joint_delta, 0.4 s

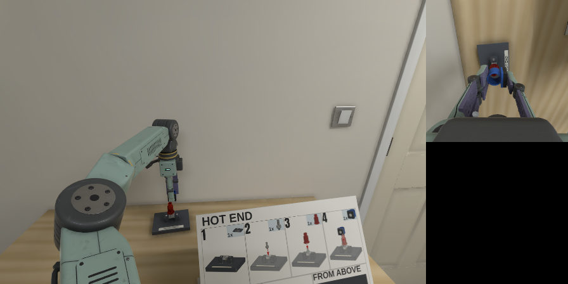R joints -33 112 102 53 64 94 -108, 874 60 946, -1 -1 -100, -100 3 1, 35. Torso joints 602. Base. Camera 248 -12 1373, 93 -12 -34, -13 -99 0

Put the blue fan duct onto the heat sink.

R493494511503506484458466
